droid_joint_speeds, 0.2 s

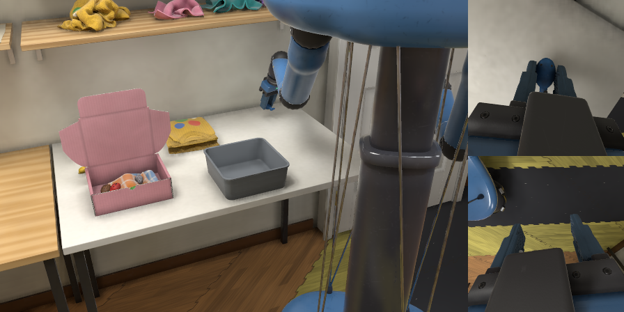R joints -1 7 99 2 -103 -78, 491 -202 784, 5 3 -100, 98 -18 5, 68. L joints 13 35 65 -12 -81 34, 679 405 839, 26 28 -93, 74 -67 1, 28. Torso joints 642. Base. Camera -1123 187 1584, 86 17 -48, 18 -98 -3

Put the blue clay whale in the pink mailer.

[0.14, -0.11, 0.38, 0.13, -0.12, 0.52, 0.32, -0.10, -0.45, 0.91, 0.13, -0.37, -0.41, 0.72, 0.000, 0.000, 0.000, 0.00]
